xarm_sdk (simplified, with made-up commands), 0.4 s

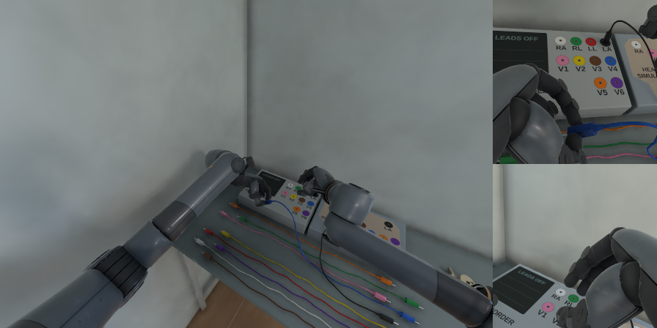R 619 -164 212, 40 38 -83, 90 -34 28, 23, tips 17 27 123, 25 66 124, 6 67 124, -13 40 66. L 606 -50 143, -51 -48 -71, -86 36 36, 1, tips 16 -33 108, 25 -56 110, 6 -45 65, -13 -42 58. Base. Camera 137 2 668, 79 2 -61, 3 -100 0
right.set_servo_cartesian([619.3, -163.6, 211.9, 161.2, -28.8, 78.7])
right.set_gripper_position(201)
right.move_thumb(17.1, 27.2, 123.5)
right.move_index(25.3, 66.1, 124.5)
right.move_middle(5.6, 66.7, 124.2)
right.move_ring(-13.1, 40.3, 66.4)
left.set_servo_cartesian([606.4, -49.9, 143.3, 153.1, -36.8, -96.2])
left.set_gripper_position(5)
left.move_thumb(16.3, -33.5, 107.8)
left.move_index(24.8, -56.4, 109.8)
left.move_middle(5.6, -44.7, 65.5)
left.move_ring(-13.4, -41.7, 57.9)
base.move(0.0, 0.0, 0.0)

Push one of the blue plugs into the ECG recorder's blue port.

right.set_servo_cartesian([571.7, -109.9, 217.7, 154.0, -39.6, 84.1])
right.move_thumb(17.0, 26.5, 123.5)
right.move_index(25.4, 66.0, 124.5)
right.move_middle(5.6, 67.0, 124.2)
right.move_ring(-13.4, 39.9, 65.7)
left.set_servo_cartesian([603.8, -60.1, 148.3, 152.6, -37.4, -96.2])
left.set_gripper_position(4)
left.move_thumb(17.4, -39.4, 105.8)
left.move_index(23.8, -50.5, 105.8)
left.move_middle(5.6, -44.7, 63.5)
left.move_ring(-13.4, -42.8, 56.8)
base.move(-0.1, 0.0, 0.0)
